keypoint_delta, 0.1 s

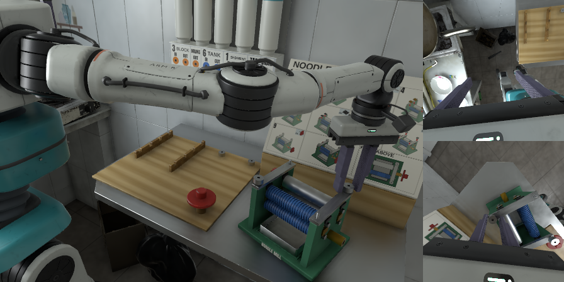R 322 409 558, 0 100 0, -100 0 -10, 34. L -524 172 958, 0 100 0, 87 0 -49, 128. Base. Camera 578, 1 47 88, 100 -2 0

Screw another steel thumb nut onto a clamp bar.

R501500500 B500500500
